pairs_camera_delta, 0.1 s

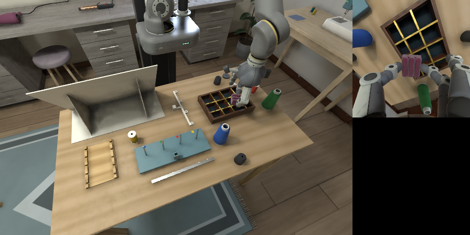R 277 -90 696, -1 59 81, 19 -79 58, 44, tips 0 -35 175, 30 95 176, 0 33 178, -30 95 176. Camera 1418, 0 -58 -81

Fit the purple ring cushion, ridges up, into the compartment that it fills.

position x=-5 y=-32 z=+23 rotation rx=+0.2 ry=-8.4 rz=-10.9 grip=-15 thumb thumb_x=+0 thumb_y=+15 thumb_z=-4 index index_x=+0 index_y=+0 index_z=+0 middle middle_x=+0 middle_y=-23 middle_z=-7 ring ring_x=+0 ring_y=+0 ring_z=+0
